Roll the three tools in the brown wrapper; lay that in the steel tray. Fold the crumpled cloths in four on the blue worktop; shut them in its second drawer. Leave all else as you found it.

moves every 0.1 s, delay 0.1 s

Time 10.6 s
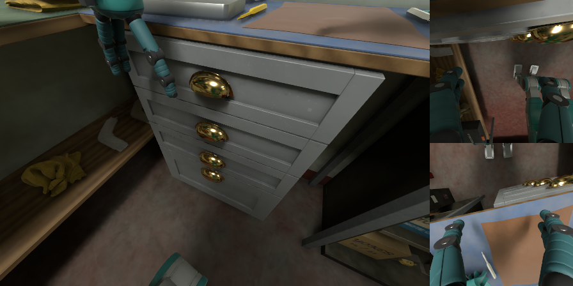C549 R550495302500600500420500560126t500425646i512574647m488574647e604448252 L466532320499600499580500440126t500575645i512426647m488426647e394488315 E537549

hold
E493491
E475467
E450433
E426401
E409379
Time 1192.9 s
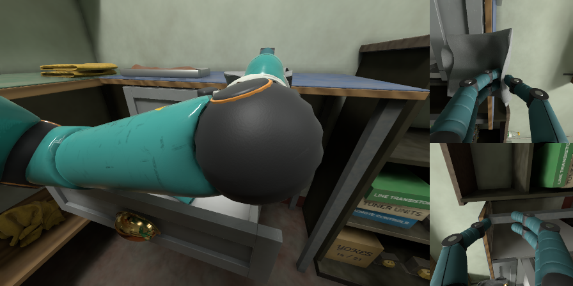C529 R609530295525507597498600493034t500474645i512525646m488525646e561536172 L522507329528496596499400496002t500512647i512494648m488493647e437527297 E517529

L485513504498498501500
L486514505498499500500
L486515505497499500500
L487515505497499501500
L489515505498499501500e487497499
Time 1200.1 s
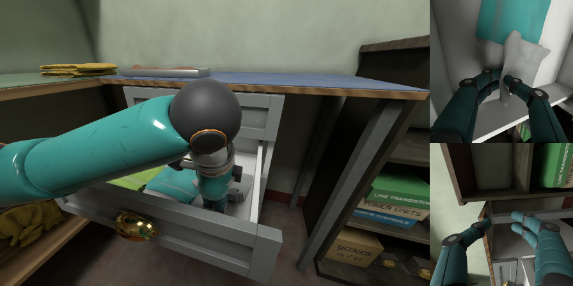C529 R609530295525507596498600493034t500474645i512525646m488525646e561536172 L503564313509591541527459587001t500511646i512494648m488493647e426531289 E517529

L500501499498500500500t500492496i500507497m500506497
L500502499497500501500t500499498i500498498m500498498
L500502500497500501500t500507499i500489499m500490499
L500500500497500501500t500510499i500486499m500488499
L500499500496500501500t500510500i500487500m500489500
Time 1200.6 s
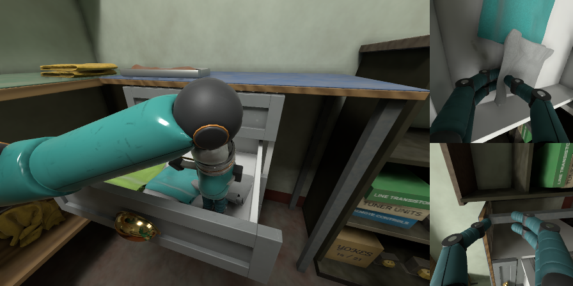C529 R609530295525507596498600493034t500474645i512525646m488525646e561536172 L503564312508593536527463589014t500517645i512486647m488485646e427531289 E517529

L500497500496500501500t500505500i500493500m500494500
L499493500495500502500
L499489499494500502500
L500485499495500502500
L500481499e506492513
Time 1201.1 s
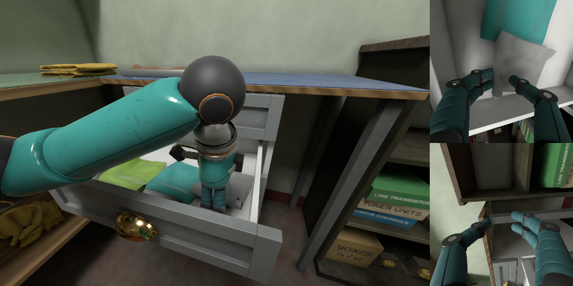C529 R609530295525507596498600493034t500474645i512525646m488525646e561536172 L503561312506596528528471591026t500522645i512479647m488479646e429530291 E517529

L500477501500500500500e503486519
L501475503503500499500e501483523
L502472504508499497500e500479525
L502472504511500497500e499477525
L501482503507500498500e499484516
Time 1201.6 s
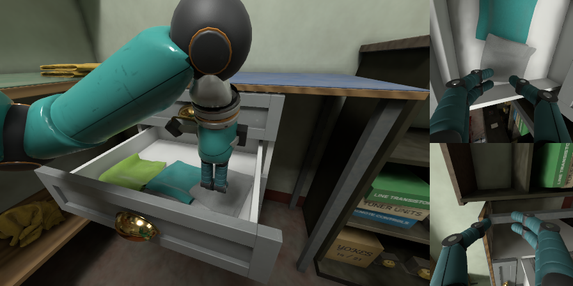C529 R609530295525507596498600493034t500474645i512525646m488525646e561536172 L504547313508593535527464589026t500522645i512479647m488479646e431522301 E517529

Le499494506
hold
L500500501500500500500
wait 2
L497500503503501500500
L493499506506503499500e487491506
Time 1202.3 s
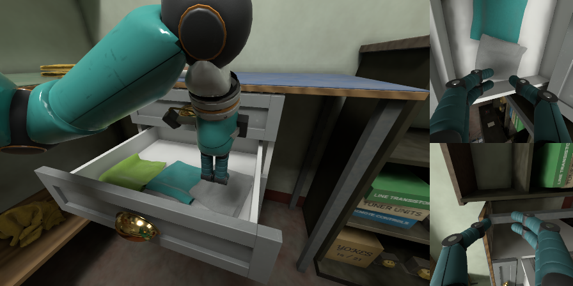C529 R609530295525507596498600493034t500474645i512525646m488525646e561536172 L504544314509591540527460587026t500522645i512479647m488479646e430518306 E517529

L489498510510505499500e478487506
L487497514514507498500
L486497514515508499500
L485498512514507500500
L486497511514507502500
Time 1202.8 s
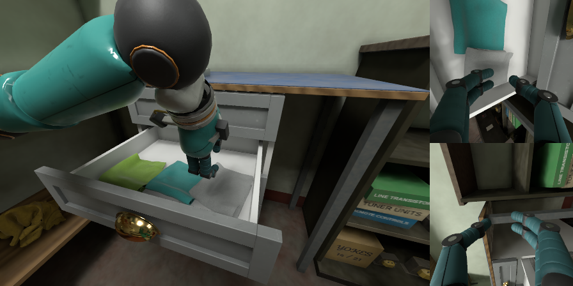C529 R609534295524507597498600493034t500474645i512525646m488525646e562540171 L498547320515582555533443575026t500522645i512479647m488479646e419516306 E517529

L487497509515508503500
L487497509515508504500
L487498508514508504500
L487498506514507505500
L487498504514507505500
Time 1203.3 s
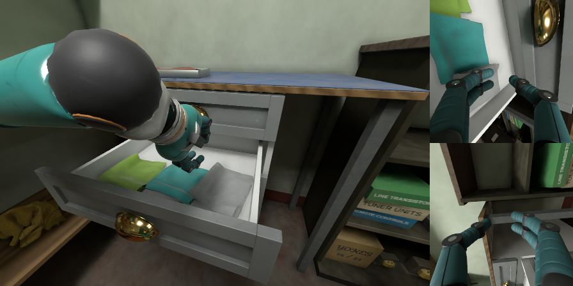C529 R609534295524507597498600493034t500474645i512525646m488525646e562540172 L490545326520564574548427550026t500522645i512479647m488479646e406509304 E517529

L487497502514506506500
L487497500514506507500
L487497498514505508500
L487497497514505508500
L488498496513505509500
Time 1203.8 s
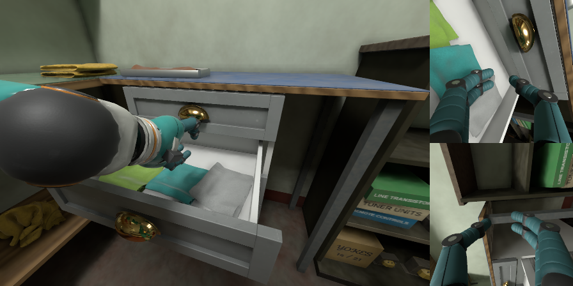C529 R609534295524507597498600493034t500474645i512525646m488525646e562540172 L483543326522546586562425524026t500522645i512479647m488479646e400507301 E517529

L488498495513505509500
L488498492512505510500
L488499490512504511500
L489499489512504511500
L490499488511504511500
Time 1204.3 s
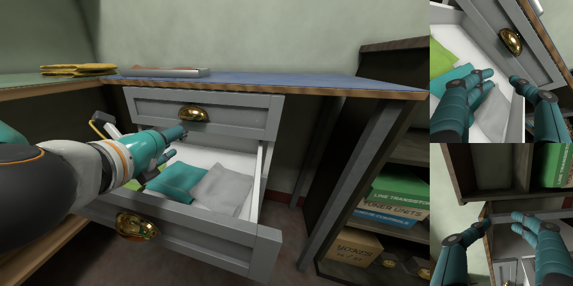C529 R609534295524507597498600493034t500474645i512525646m488525646e562540172 L477542323523531592575434503026t500522645i512479647m488479646e397507299 E517529

L492500491508503509500
L495500494506502506500
L497500497e496503495
L499500499501500501500
hold
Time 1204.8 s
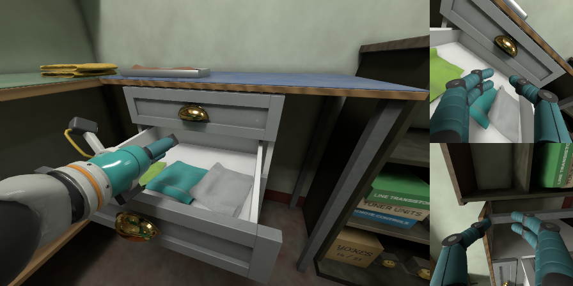C529 R609530295525507596498600493034t500474645i512525646m488525646e561536172 L474537319525522594583445490026t500522645i512479647m488479646e395505297 E517529

hold
L499500497501501502500
L497500493502501504500
L495500489503501507500e496507490
L494501485505501509500e493511483
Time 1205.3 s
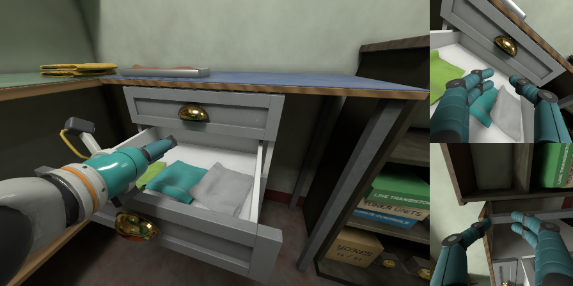C529 R609530295525507596498600493034t500474645i512525646m488525646e561536172 L473537318525521594585448489026t500522645i512479647m488479646e394505296 E517529

L493501484506501510500e491511480
L493500484505501511500e491509480
L493500483505502511500e493508483
L492501482505502510500e492507482
L491503480505502510500e491507479
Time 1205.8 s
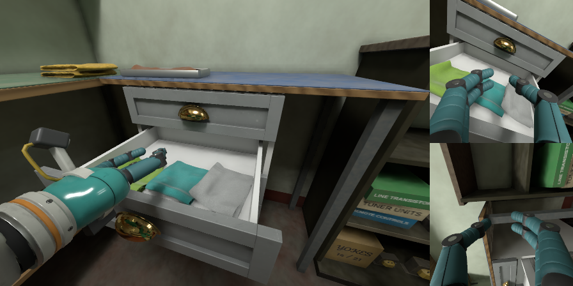C529 R609534295524507597498600493034t500474645i512525646m488525646e562540172 L469541309524517596593466483026t500522645i512479647m488479646e390514285 E517529

L491503479505502511500e492506479
L491504477505502511500e491505478
L490506476504502510500e490504475
L490510477504502509500e491503477
L491513479505503509500e492503478
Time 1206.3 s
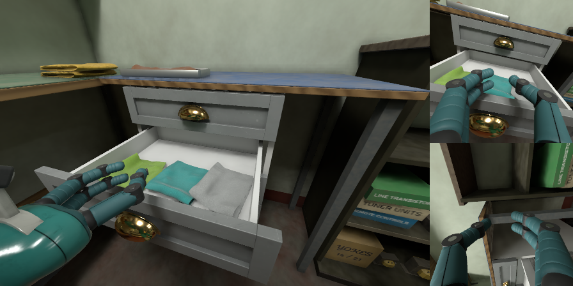C529 R609530295525507596498600493034t500474645i512525646m488525646e561536172 L465539298525514596596487477026t500522645i512479647m488479646e385513275 E517529

L493517484505503507500e493503479
L494521489505502505500
L496524495504502502500
L498524500504502500500
L500516506
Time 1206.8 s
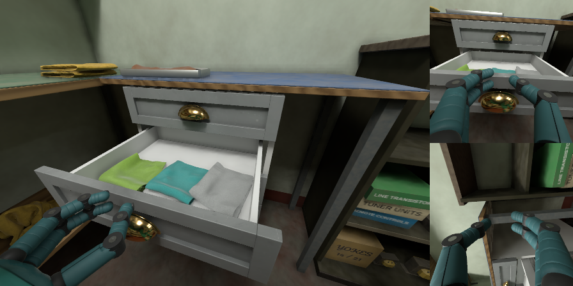C529 R609530295525507596498600493034t500474645i512525646m488525646e561536172 L461550290528507596596500472026t500522645i512479647m488479646e384516266 E517529

L502508509
L502503507
hold
hold
hold
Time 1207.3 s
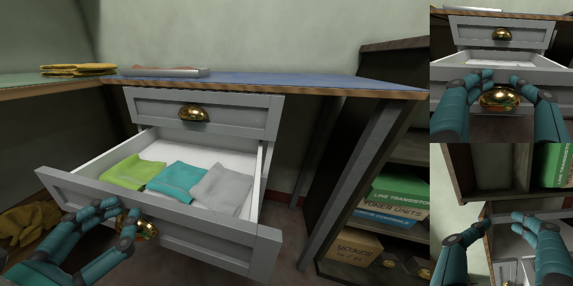C529 R609530295525507596498600493034t500474645i512525646m488525646e561536172 L462553293529506596596500471026t500522645i512479647m488479646e385517267 E517529

L501500503
L502500508
L504500514
L506500520
L507500523
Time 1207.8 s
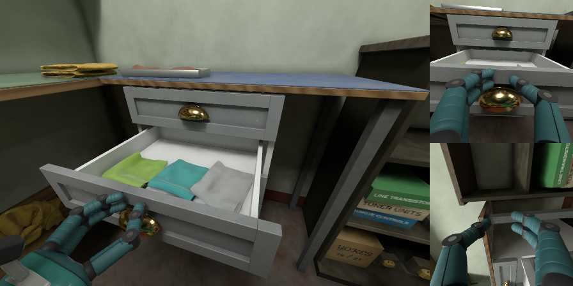C529 R609530295525507596498600493034t500474645i512525646m488525646e561536172 L463553298529506596596500471025t500522645i512480646m488479646e385516269 E517529

L507500523t500496499i500502500m500502500e505497516
L507500523t500493498i500504499m500505499
L507500523t500493498i500505499m500505499
L508500523500501500500t500503501i500499501m500499501
L508500522
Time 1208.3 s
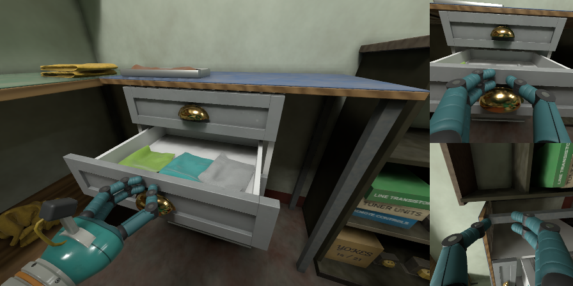C529 R609530295525507596498600493034t500474645i512525646m488525646e561536172 L466553308529506596596500471016t500516644i512482645m488483646e387515275 E517529

L508500522i500496502
L507500523500500500500m500498500
L507499523m500498500
L506499523i500497502
L506500523i500496502e506497513
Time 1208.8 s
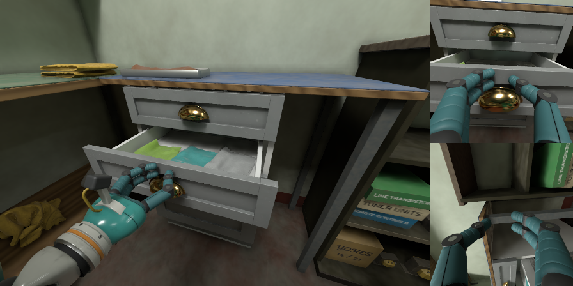C529 R609530295525507596498600493034t500474645i512525646m488525646e561536172 L470554319529506595596500471024t500521645i512481646m488480647e389514280 E517529

L507500523e507497514
L507500523i500495502
L507499523501500500500i500495502
L507499523
L506499523i500494502
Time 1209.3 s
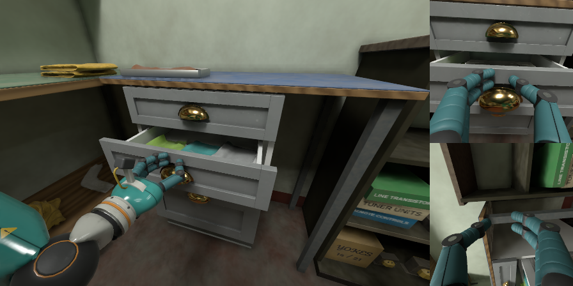C529 R609530295525507596498600493034t500474645i512525646m488525646e561536172 L473554330529505596596500471024t500521645i512481647m488479647e392513285 E517529

L506499523
L506500523
L507500523
L507500523i500494501
L506499523
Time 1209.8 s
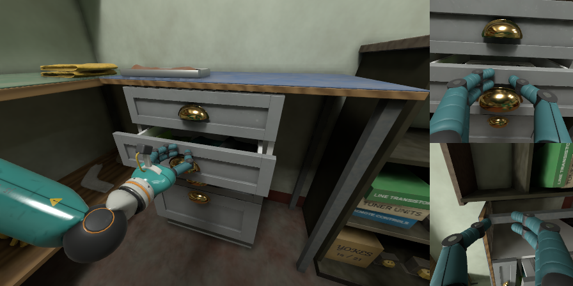C529 R609530295525507596498600493034t500474645i512525646m488525646e561536172 L476554341529504596596500471024t500521645i512480647m488479647e395513290 E517529

L506499523i500494501
L507499523e508497512
L507500523e509497512
L507500523i500494502
L506500522
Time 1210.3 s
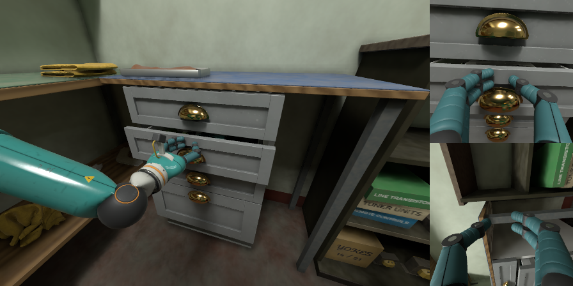C529 R609530295525507596498600493034t500474645i512525646m488525646e561536172 L480553352529504595596500471025t500521645i512479646m488479647e399512295 E517529

L504500518
L503499513
L502499507
Li500498501
Li500503499
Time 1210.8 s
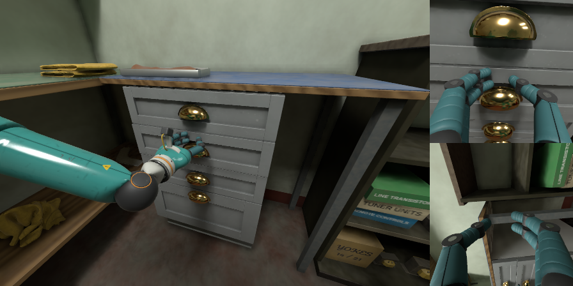C529 R609530295525507596498600493034t500474645i512525646m488525646e561536172 L482553359529504596596500471027t500521645i512474648m488479647e401511297 E517529

Li500505499
Rt500495500i500505500m500504500 Lt500505500i500500499m500496500
Rt500487500i500513500m500513500 L498500496t500513500i500490499m500487500
Rt500480500i500521500m500520500 L496500492t500521500i500481499m500480500
Rt500482500i500518500m500518500 L494499486t500523500i500478500m500477500
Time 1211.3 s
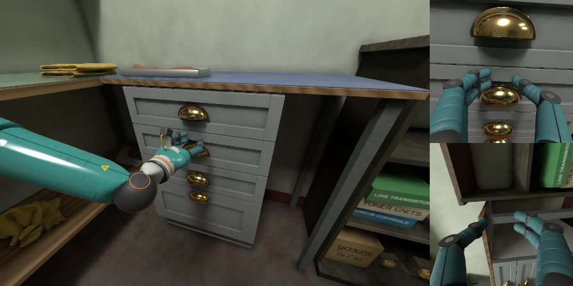C529 R609530295525507596498600493050t500466645i512533647m488533647e561536172 L481553357529504595596500471041t500530645i512472647m488472647e401511297 E517529

L492499482500501500500t500516500i500484500
Ri500505500 L492499480
L491498480
L491497481
Rm500501500 L490497481501501500500
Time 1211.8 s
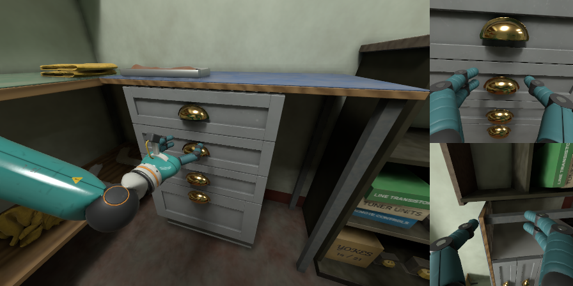C529 R609530295525507596498600493079t500451645i512547647m488547646e561536172 L477552348530505595595500470079t500549646i512453647m488453647e396510293 E517529

L490497481
L490496481500501500500e490494495
L490495482e490492496
L489495482499501500500
L488495482
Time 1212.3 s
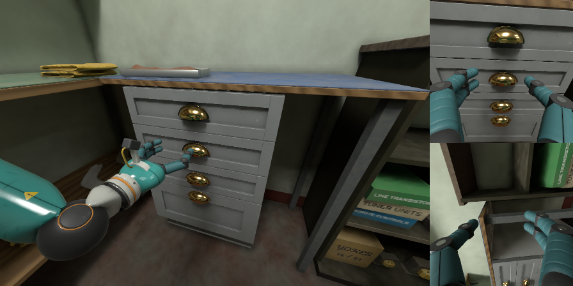C529 R609530295525507596498600493080t500451645i512547647m488548647e561536172 L471550337532505595595500468080t500549646i512453647m488452647e389507289 E517529

L489495483
L492495487
L494497491
L497499496500501500500
L499500499
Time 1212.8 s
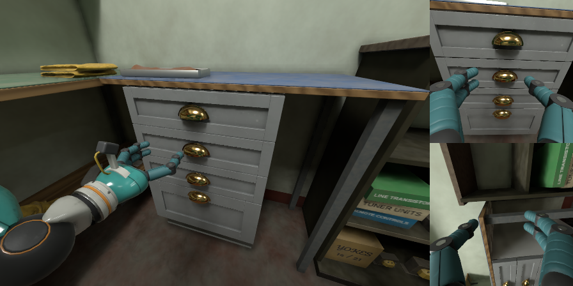C529 R609534295524507597498600493080t500451645i512547647m488548647e562540171 L466552329531505595595500469080t500549646i512453647m488452647e386509285 E517529

L500500500
hold
hold
hold
hold
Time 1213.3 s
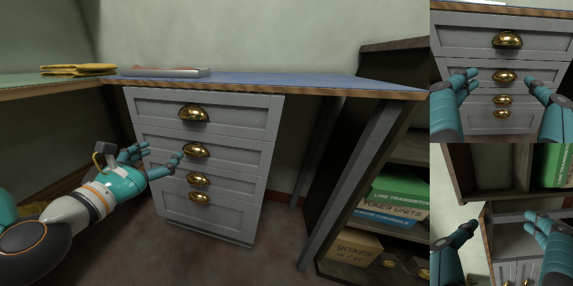C529 R609534295524507597498600493080t500451645i512547647m488548647e562540172 L466552329532506595595500468080t500549646i512453647m488452647e385508285 E517529

hold
hold
hold
hold
hold
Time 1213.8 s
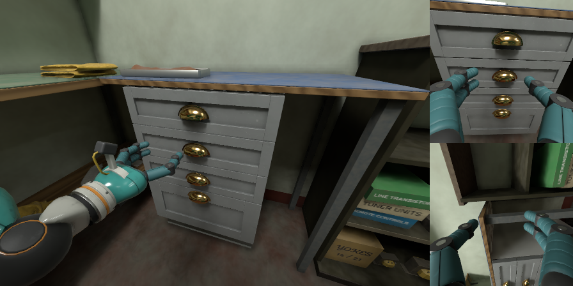C529 R609534295524507597498600493080t500451645i512547647m488548647e562540172 L466552329532506595595500468080t500549646i512453647m488452647e385508285 E517529

done
